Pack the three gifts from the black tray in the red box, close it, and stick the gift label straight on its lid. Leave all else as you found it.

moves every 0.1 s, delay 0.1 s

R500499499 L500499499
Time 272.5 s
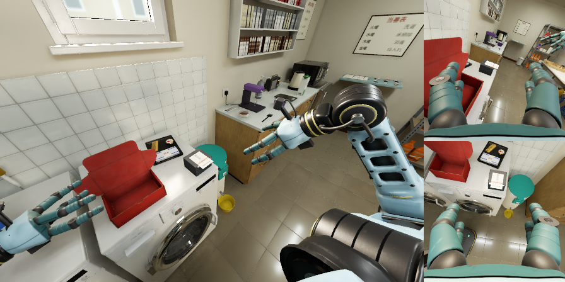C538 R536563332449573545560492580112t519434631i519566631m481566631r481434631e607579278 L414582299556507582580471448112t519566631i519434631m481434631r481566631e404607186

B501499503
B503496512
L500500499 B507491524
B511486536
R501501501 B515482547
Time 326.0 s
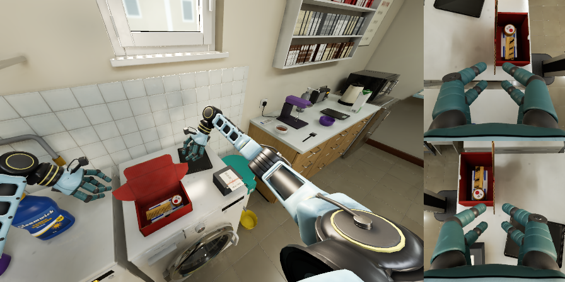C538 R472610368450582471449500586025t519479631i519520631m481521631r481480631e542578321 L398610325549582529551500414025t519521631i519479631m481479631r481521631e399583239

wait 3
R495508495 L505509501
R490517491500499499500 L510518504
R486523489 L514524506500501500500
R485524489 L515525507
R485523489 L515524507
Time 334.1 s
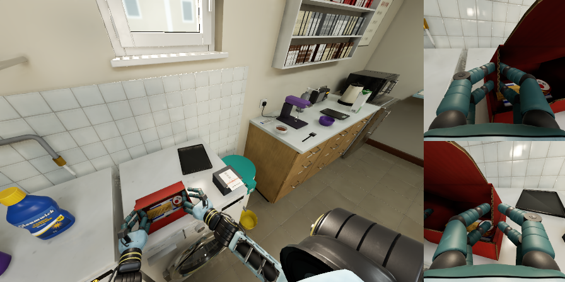C538 R472637333430513570571506570012t519486631i519514631m481514631r481485631e566616243 L426638313472513595596495529000t518508631i519495630m481494630r481507631e459619187

R506491474508490483500i500503500
R492492478510487477500e538489542
R484493480511487473500e531492557
R479493482511488471500i500501500e519495563
R477493481512490470500e505499558
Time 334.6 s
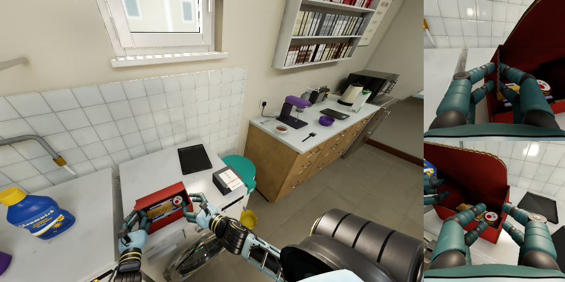C538 R474634323426524563560483578025t519479631i519520631m481521631r481479631e580611250 L425638313472513595596495529000t518508631i519495630m481494630r481507631e458619188

R476490480512491470500
R476487478513493469500
R477483477513493469500 Li500520489m500523486
R478480476513494469500
R480476476513494469500
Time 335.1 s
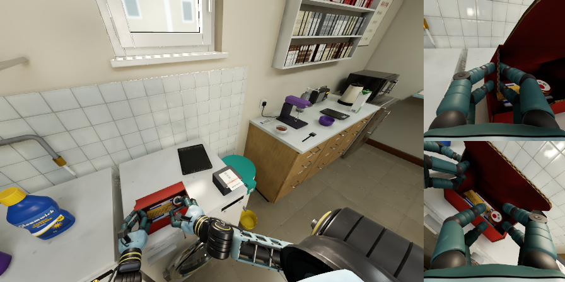C538 R465630315433543561536448577026t519479631i519521631m481521631r481479631e576613268 L425638313472513595596495529000t518508631i519495630m481494630r481507631e459619187

R481473476512493469500e446514514
R483469479512492469500e442511515
R485466483511491470500e439506517
R486463492511490470500
R487462500509489471500
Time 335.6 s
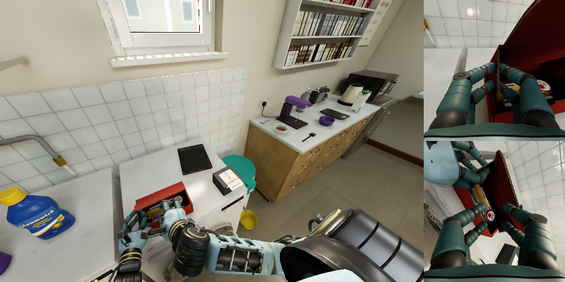C538 R458619306449558564501426567026t519479631i519521631m481521631r481479631e555619274 L426638313472513595596495529000t518508631i519495630m481494630r481507631e459619188

R488465509507489475500
R491471513504491480500
R494481511502494487500
hold
hold
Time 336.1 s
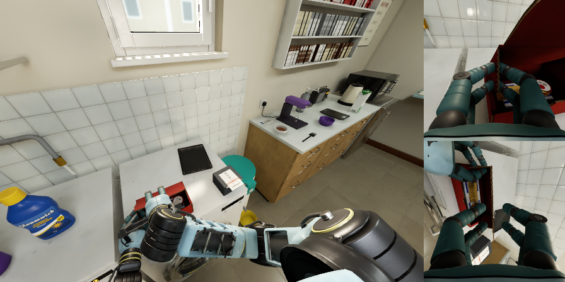C538 R454607309461567564467425558026t519479631i519521631m481521631r481479631e535616282 L426638313472513595596495529000t518508631i519495630m481494630r481507631e459619187

Li500519490m500523487r500475485
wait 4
R500500500
hold
hold
hold
R498509501502503501500
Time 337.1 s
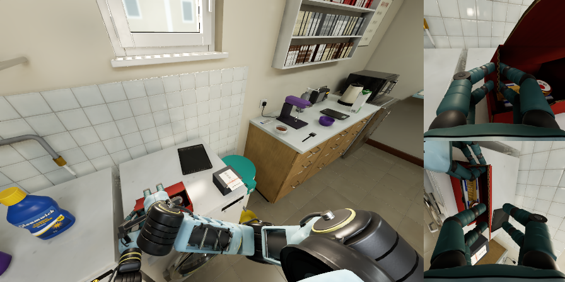C538 R453606310462567564465426558026t519479631i519521631m481521631r481479631e534616283 L426638313472513595596495529000t518508631i519495630m481494630r481507631e459619187

R496518504503505502500
R494524509503505502500
R493522512t500505500i500495500m500495500r500505500
R494515511
R496509507t500505500m500495500
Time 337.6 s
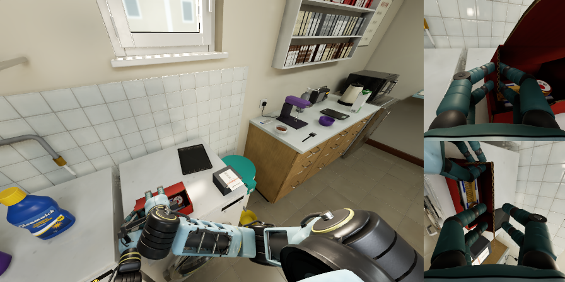C538 R451613313464565567470424557022t519481631i519519631m481520631r481481631e536616282 L426638313472513595596495529000t518508631i519495630m481494630r481507631e459619187

Rt500505500i500495500m500495500r500505500
Rt500505500i500495500m500495500r500505500
Rt500505500m500495500r500505500
Rt500505500i500495500m500495500r500505500
Rt500505500i500495500m500495500r500505500
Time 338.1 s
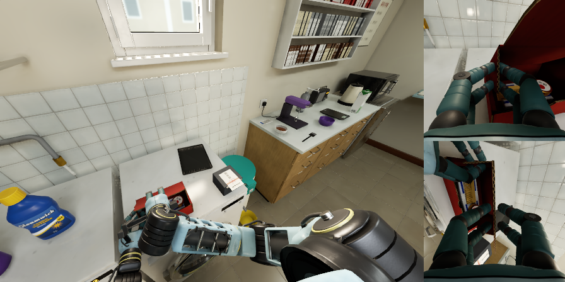C538 R450614314464565567470424557008t519488631i519513631m481513631r481488631e536616282 L426638313472513595596495529000t518508631i519495630m481494630r481507631e459619187

R500500499501500500500t500505500m500495500r500505500
R501502498504500501500t500505500i500495500m500495500r500505500
R502505496507500503500t500500499i500495500m500497500r500505500
R503508494512500506500t500502499i500497499m500497499r500502499
R504512493515500509500t500505497i500493496m500492496r500506496
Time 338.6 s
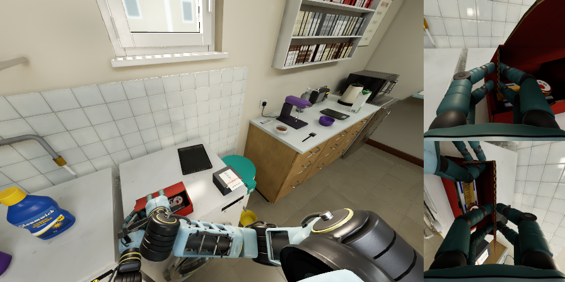C538 R451615314463561570471421553000t519492631i519509632m481509632r481493632e538617282 L426638313472513595596495529000t518508631i519495630m481494631r481507631e459619188

R504514493518500510500t500507498i500492496m500490496r500508496e528501501 Lt500482490i500518490r500475484
R504516493519500510500t500506498i500492496m500491496
R503517494517499509500t500505498r500506497
R503518495515499508500t500504498
R502518497513499507500
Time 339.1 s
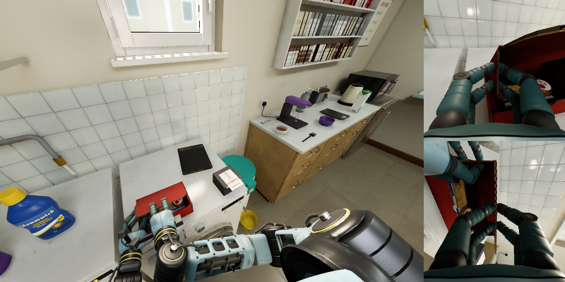C538 R452620312457537582483407533000t519494631i519509631m481509631r481494630e547617282 L426638313472513595596495529000t518508630i519495630m481493631r481507631e459619188

R501518498512500507500r500505498
R501514499509500505500
hold
hold
hold
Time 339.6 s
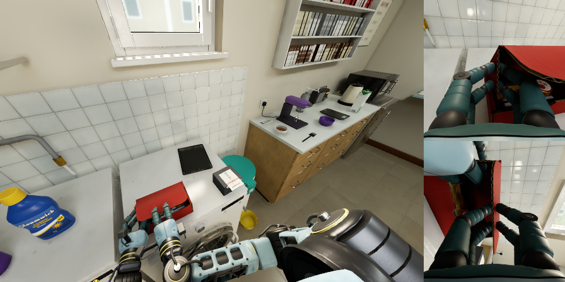C538 R452624311454522586490402519000t519494631i519509631m481509631r481493631e551617281 L425638313472513595596495529000t518508630i519495630m481493631r481507631e459619188

hold
L501499497t500487493i500514493m500518490r500480488
L502499496t500495498i500505498m500506497r500493497
Lt500501500i500499500m500499500r500501500
L502498495t500503500i500497500m500497500r500503500
L504497487t500505500i500495500m500496500r500505500
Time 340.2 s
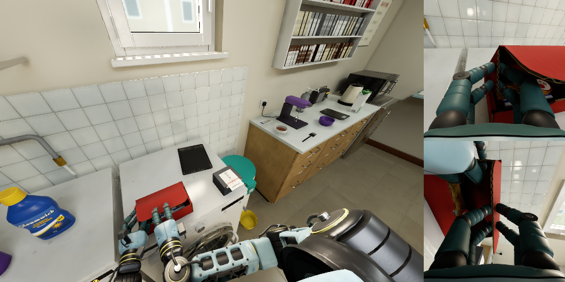C538 R452625311454522586490402519000t519494631i519509631m481509631r481493631e552617281 L426638313472513595596495529000t518509631i519494631m481491631r481507631e459619187

L506496476t500510500i500489500m500490500r500511500
L502496468m500492500r500509500
L494494466499501499500t500504500i500493500
L475493473495505496500e435496465
L459493483489510492500t500504500i500494500m500494500r500506500e383490472
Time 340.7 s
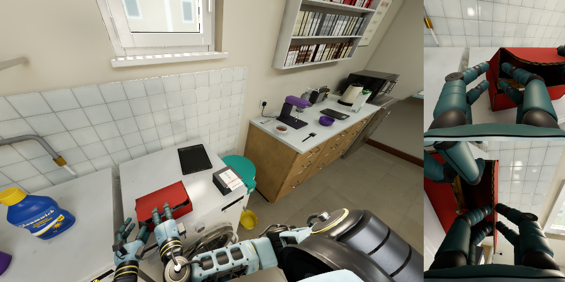C538 R452625311454522586489402519000t519494631i519509631m481508631r481493631e551617281 L426637304472513595596494529020t518519631i519483631m481483631r481517631e459617179

L450493500484514488500i500494500e346475494
L449493515479517485500t500505500i500494500m500494500r500506500e340452520
L453490530476517484500t500507500i500492500m500492500r500508500
L457486540475516484500i500494500m500494500r500506500e387429561
L466480549475514484500t500510500i500490500m500490500r500510500e423438571
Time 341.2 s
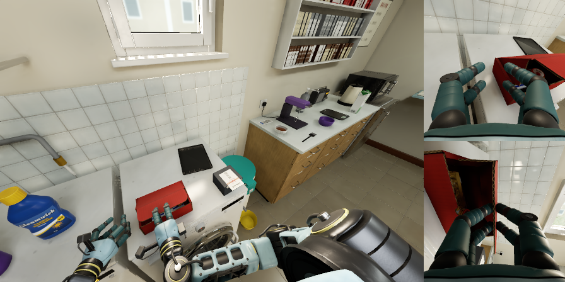C538 R453625311454522586489402519000t519494631i519509631m481508631r481493631e552617282 L411634306495535593598482512032t518524631i519476631m481476631r481524631e407606179

L480476557477513485500t500505500i500495500m500495500r500505500e455454578
L500476562479513485500t500511500i500489500m500489500r500511500
R501500500 L519481564481513486500t500505500i500494500m500495500r500505500
L534489560482513487500t500512500i500487500m500488500r500513500
L545497556483513488500t500504500i500494500m500495500r500505500
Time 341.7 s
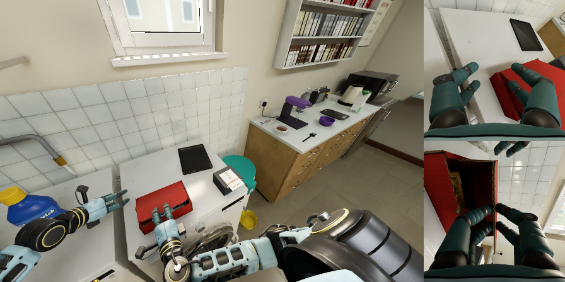C538 R452625311454522586489402519000t519494631i519509631m481508631r481493631e552617281 L404628327521561577593464504056t518537631i519464631m481464631r481536631e388589209

L551506550485512489500t500512500i500487500m500487500r500513500
L554511545486510490500
L555516539488509491500
L552519532490507493500
L543522520493505495500
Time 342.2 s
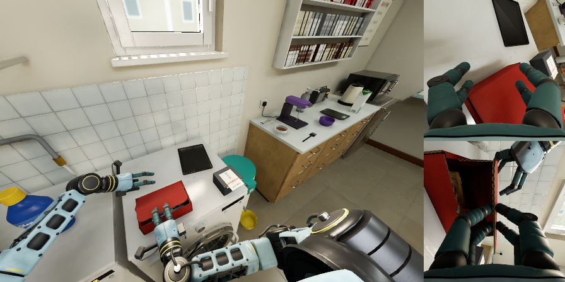C538 R452625311454522586489402519000t519494631i519508631m481508631r481493631e552617281 L423630347542571557586449498082t518549631i519451631m481451632r481549632e402587239

L532523508
L523520496
L517514489
R499500502t500504499m500490496r500507497 L512508489
R498501504501500501500
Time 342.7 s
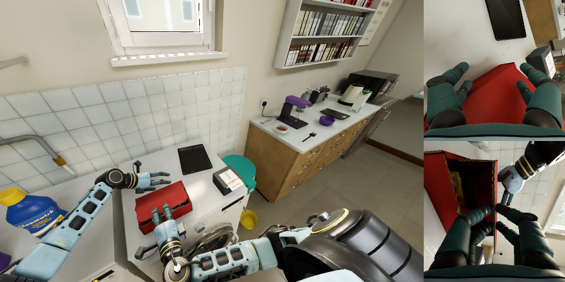C538 R452625311454522586489402519000t519494631i519508631m481508631r481493631e552617281 L436638351548572550584446498084t518550631i519450631m481450632r481550632e412587247

R498505505504500502500
R497510506507500504500
R497514507509500505500
R496515508509500505500 Lm500502500
R496515509508500504500
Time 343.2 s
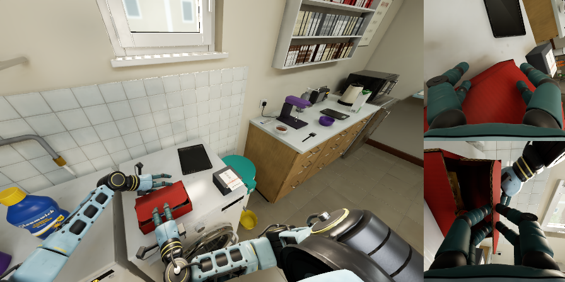C538 R451627312453515587493401513000t519493631i519508630m481508631r481493631e551617281 L438639350548572550584446496084t518550631i519450631m481448631r481550632e411589247

R495514510507500503500
R495512510505500503500 Lm500503500
R495511511503500502500t500504498i500495498m500494497r500507497
R496511509499500499500t500502499i500498500m500498499r500503499
R497512507493500496500t500500499i500501500m500501500r500500499 Lm500503500
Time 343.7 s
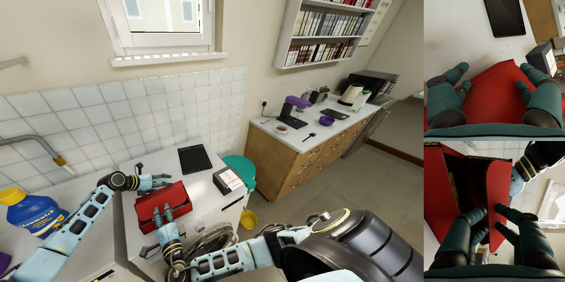C538 R450631315453504588498400503001t519491632i519508630m481508630r481491632e550617282 L438639350548572550584447496084t518550631i519450631m481448631r481550632e411589247

R498511505487500492500t500498499i500502500m500502500r500498499
R498509505481501490500t500501499i500499500m500499500r500501499e500499502 Lm500504501
R499506504477501488500t500501499i500499500m500499500r500501499
R499505503475500487500t500496498i500503499m500502499r500497498 Lm500504501
R499504502475500487500t500488498i500510499m500510499r500489498
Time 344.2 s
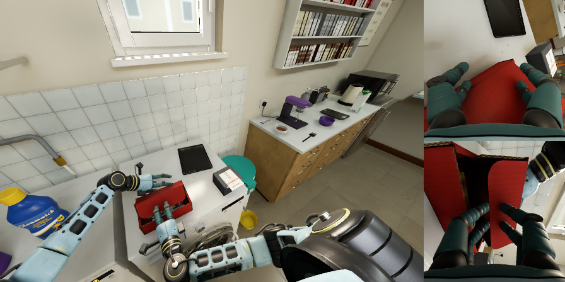C538 R449635317454522586490402519015t519485633i519517632m481516632r481485633e550617282 L438639350548572550584446496084t518550631i519450631m481449631r481550632e411589247

R500504499476500487500t500494499i500505499m500505500r500496499
R501504498478500488500t500491499i500513499m500510500r500490499
R501503498480500489500t500496500i500511500r500494500
R500502498486500492500i500511500
R500501499
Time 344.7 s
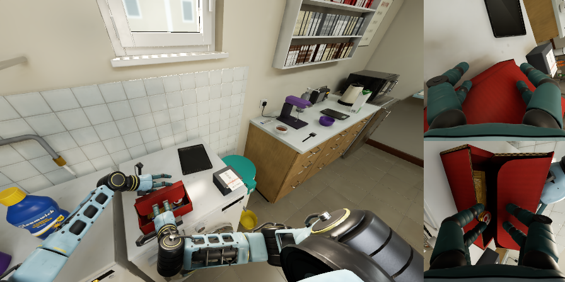C538 R450638316461555574474416548037t519475631i519528630m481524631r481476631e547617282 L438639350548572550584446497084t518550631i519450631m481450631r481550632e411589246

hold
Lm500502500r500501499
Ri500502501
hold
R500500499497500498500t500496500i500505502m500504500r500496500 L501501497500500500500
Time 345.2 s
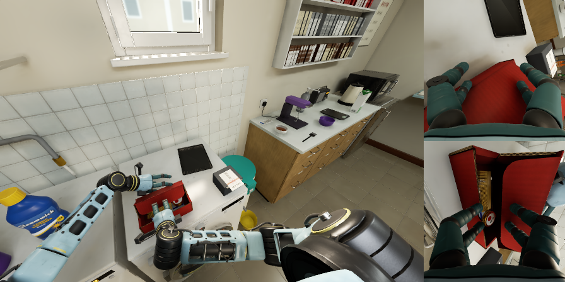C538 R450638316463561570471421554043t519474631i519533630m481527631r481474631e546617281 L438639350548572550584446497084t518550631i519450631m481450631r481550631e411589246

R501500498492500496500 L501501496502502500500
R502500497488500494500t500496500e490498504 L502501495504505501500m500502501
R502501496487500493500i500504501 L502501493506507502500
R503504496489500493500i500503501 L503501492507509503500
R503508495491500495500i500502501 L502502491508510504500r500499501e494503493
